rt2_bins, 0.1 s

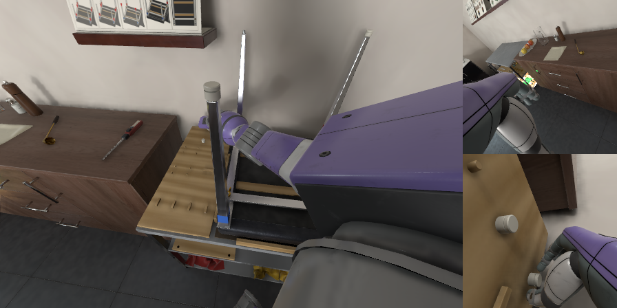R 693 -531 22, 22 -63 -74, 95 33 0, 18, tips 15 24 124, 15 70 125, 6 43 74, -10 41 66. L 435 408 591, 0 0 -100, -100 0 0, 96, tips 15 12 123, 21 -106 124, 4 -106 125, -13 -107 122. Base. Head -50 45. Camera 151 -62 533, 45 -54 -71, -77 -64 0

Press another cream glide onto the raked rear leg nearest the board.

0 128 128 128 128 128 128 211 128 130 128 128 127 128 128 128 128 128 128 128 128 128 128 128 128 128 0 128 128 128 128 128 128 128 128 128 128 128 128 128 128 128 128 128
